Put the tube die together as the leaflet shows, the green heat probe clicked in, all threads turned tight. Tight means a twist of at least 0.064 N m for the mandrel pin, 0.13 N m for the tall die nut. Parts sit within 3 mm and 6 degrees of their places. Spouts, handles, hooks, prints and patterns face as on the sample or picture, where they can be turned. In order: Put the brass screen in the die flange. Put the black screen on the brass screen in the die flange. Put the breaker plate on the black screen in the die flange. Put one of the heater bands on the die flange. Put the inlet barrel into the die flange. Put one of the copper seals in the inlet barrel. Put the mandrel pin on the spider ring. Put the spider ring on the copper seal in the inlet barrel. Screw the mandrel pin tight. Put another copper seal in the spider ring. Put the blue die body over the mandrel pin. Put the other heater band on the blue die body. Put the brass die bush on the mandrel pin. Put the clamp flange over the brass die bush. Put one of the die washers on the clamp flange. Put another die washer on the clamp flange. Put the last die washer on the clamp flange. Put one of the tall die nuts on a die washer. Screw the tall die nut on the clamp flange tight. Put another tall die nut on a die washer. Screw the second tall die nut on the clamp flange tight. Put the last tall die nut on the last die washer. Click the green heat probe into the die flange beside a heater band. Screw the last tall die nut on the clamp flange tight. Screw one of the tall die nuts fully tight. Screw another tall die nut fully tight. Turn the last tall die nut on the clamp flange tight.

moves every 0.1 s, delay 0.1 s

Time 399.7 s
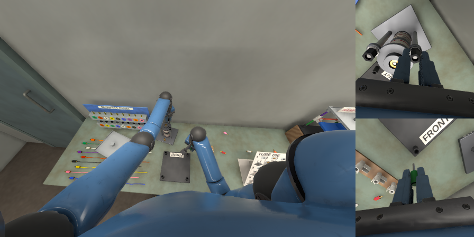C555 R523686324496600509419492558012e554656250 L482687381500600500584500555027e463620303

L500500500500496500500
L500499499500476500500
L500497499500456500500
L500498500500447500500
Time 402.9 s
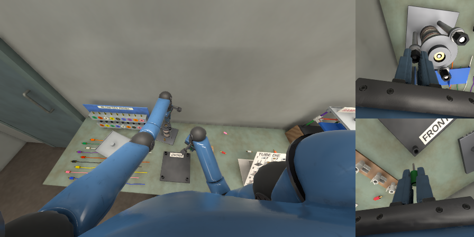C555 R523686323496600509419492558012e554656249 L482687381500600500454500411016e463621303

L500500497499556500500
L500500497500556500500
L499500497500556501500
L499500497500556501500
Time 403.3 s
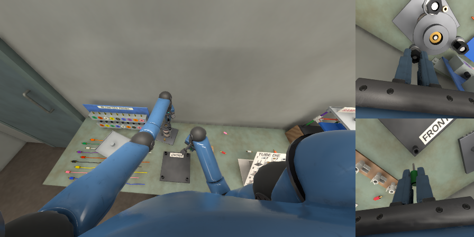C555 R523687323496600509419492558012e554656249 L482687381501600500403501475016e463621303

L499500497499556501500
L499500497499556501500
L499500497499556501500
L499500497499556501500
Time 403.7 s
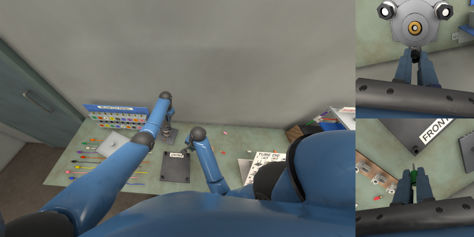C555 R523686323496600509419492558012e554656249 L482687381500600500417500556016e463620303

L498500497500556501500
L498500498500556501500
L498500498500556501500
L498500498500556501500
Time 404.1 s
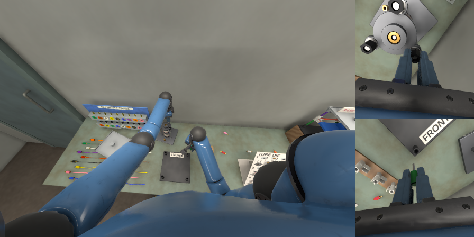C555 R523686323496600509419492558012e554656249 L482687381500600500486500599016e463620303

L498500498500556501500
L498500498500556501500
L498500499500552501500
L498500499500533501500
